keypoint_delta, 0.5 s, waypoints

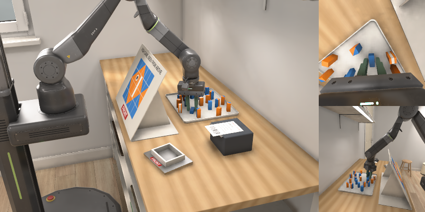R 123 626 1282, 6 100 6, -97 4 26, 23. Base. Camera 650, -1 43 90, 100 3 0

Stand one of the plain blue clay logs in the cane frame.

R490518443521466608521463608 B500500500
